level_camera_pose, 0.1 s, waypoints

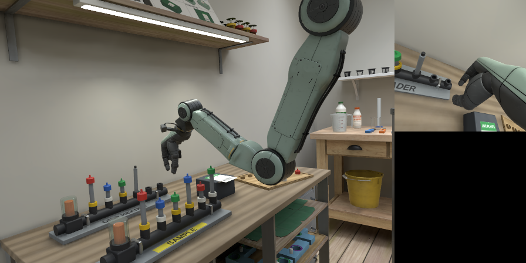R -119 240 1091, -7 100 4, -50 -6 86, 18, tips 19 31 148, 20 82 150, 8 53 86, -13 49 79. Base. Camera 378, -1 10 100, 100 6 0
R470560523493600504450494586018t500500500i500500500m500500500r500500500 B500500500

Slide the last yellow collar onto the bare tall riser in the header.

R493560533494600504473494596017m499499502r500499501
